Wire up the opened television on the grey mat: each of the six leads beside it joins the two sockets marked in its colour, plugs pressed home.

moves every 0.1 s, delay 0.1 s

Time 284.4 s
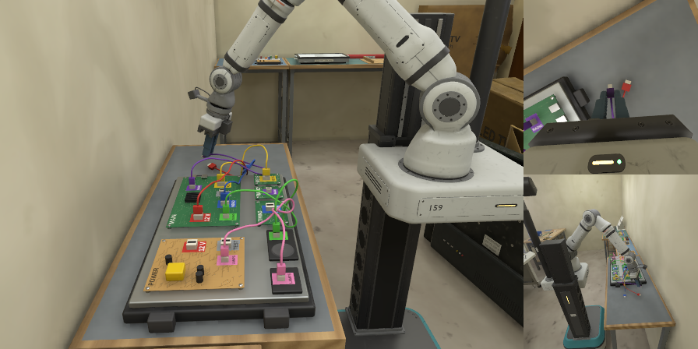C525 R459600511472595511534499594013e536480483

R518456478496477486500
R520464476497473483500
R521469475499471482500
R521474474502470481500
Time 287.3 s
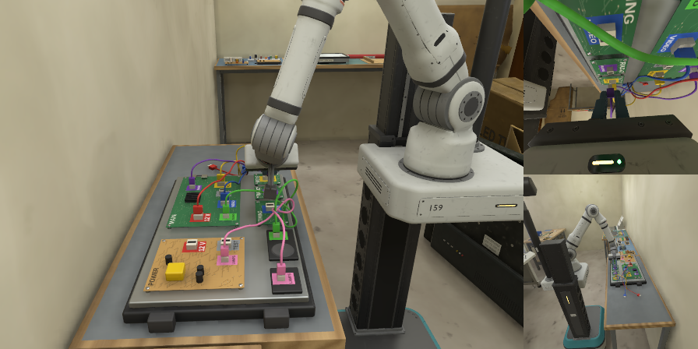C525 R503594459497563577400500496013e544474432

R499509500
R499508500
R499507500
R500507501499500501500
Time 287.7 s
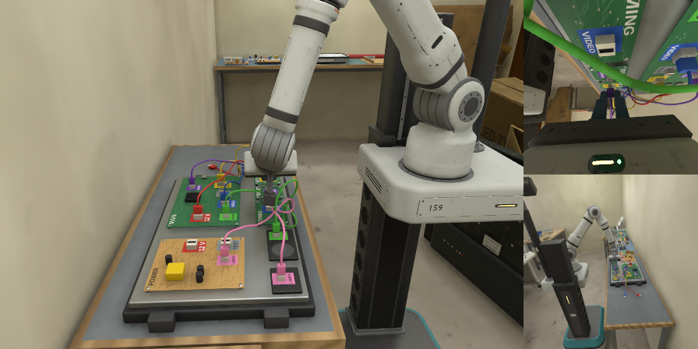C525 R503598459498563577400500496013e541477431

R500507502
R500506502
R499505502
R499506501
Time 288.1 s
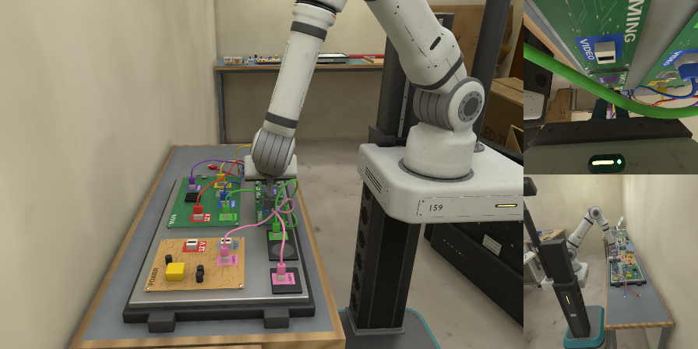C525 R503600460497564577400500497013e539478431

R500508501
hold
R499508501
R499508501498499499500
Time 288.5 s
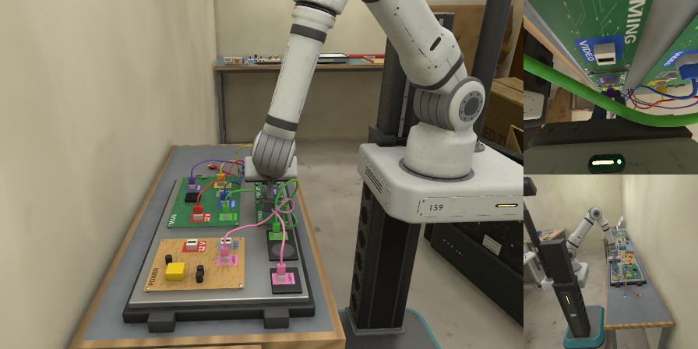C525 R503601460497562578400499497013e538479430

hold
hold
R500509500
hold
R499509501
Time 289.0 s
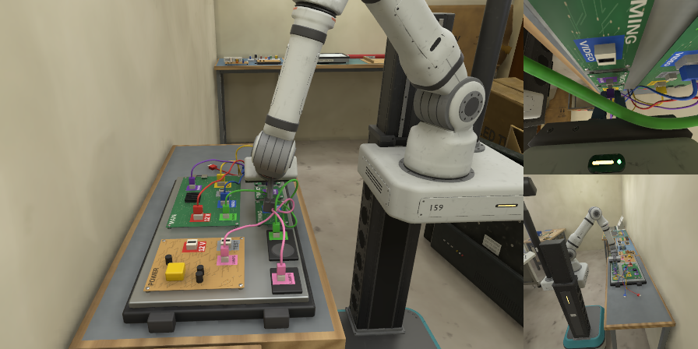C525 R503601460497562578400499496013e538480430

hold
hold
R499509500
R500510500
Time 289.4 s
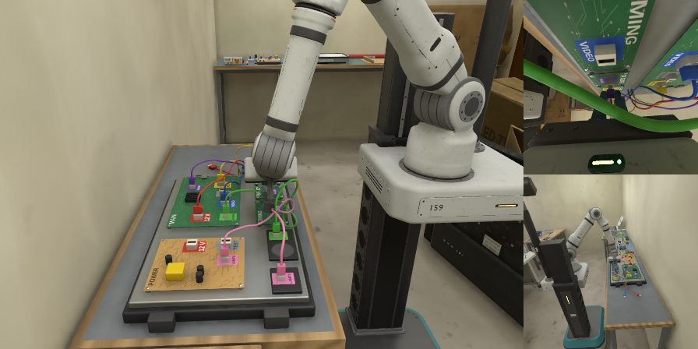C525 R503601460497562578400500496013e538480430

hold
hold
R499509500502500499500
R499509500504500500500
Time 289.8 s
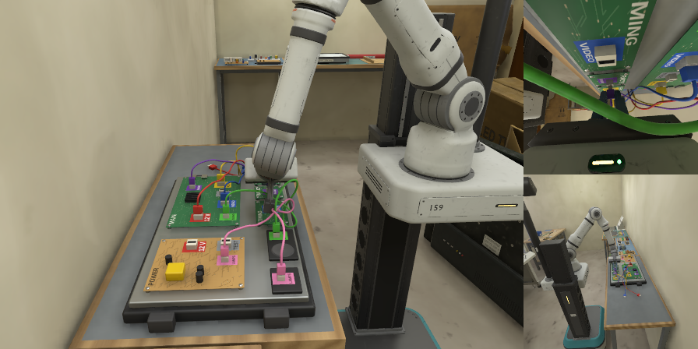C525 R503601460496561579400499496013e538480429

R499509501494500499500
R499509502483500498500
R499509502489500497500
R499508500501500496500
